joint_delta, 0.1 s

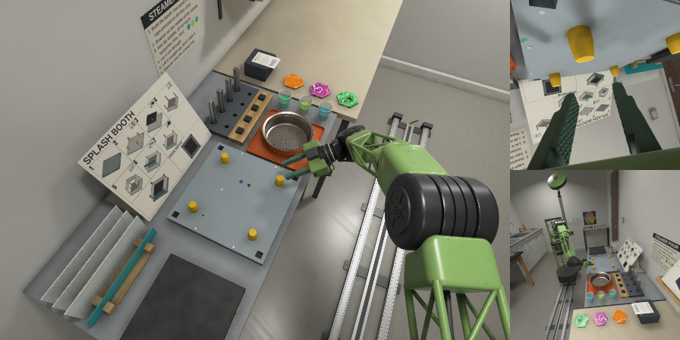R joints 11 77 57 61 80 -134, 1078 13 110, -3 88 -47, -100 -3 1, 42. Torso joints 816. Base. Camera 574 188 938, 53 -8 -84, -12 -99 2

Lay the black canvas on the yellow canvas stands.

R499450580523501524500 B500500500
